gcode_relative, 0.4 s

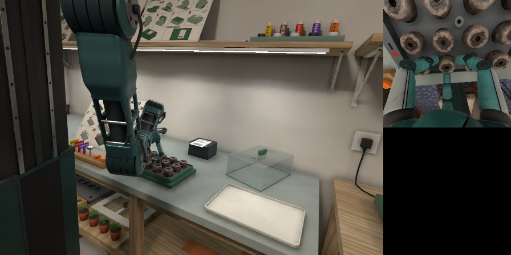R 37 426 54, 0 0 -100, 50 -87 0, 40, tips 0 -28 152, 24 14 152, -24 14 152. Base. Camera 289 -395 421, -9 97 -24, 99 12 7

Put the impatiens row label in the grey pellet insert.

G91 G1 X-8.3 Y3.7 Z24.1 A0.0 B0.0 C1.2 S30.6
M100 (thumb) 0.0 4.5 0.1
M100 (index) -4.2 -2.0 0.0
M100 (middle) 4.2 -2.6 0.0
